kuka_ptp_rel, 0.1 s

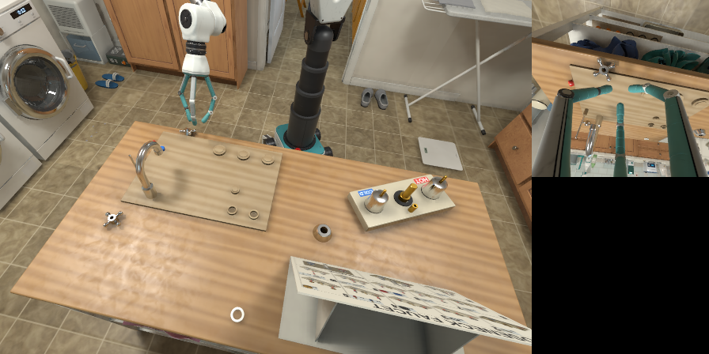R joints 83 125 -119 138 39 -48 -9, 275 -585 83, 40 -21 -89, 72 68 16, 36, tips 0 -24 200, 21 12 199, -21 12 199. Torso joints 427. Base. Camera 981 -606 698, -54 22 -81, 32 95 5

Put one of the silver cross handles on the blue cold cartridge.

PTP_REL {A1 -0.30, A2 0.92, A3 -1.75, A4 -1.53, A5 -1.30, A6 3.18, A7 -2.28}
GRIP(36.2)
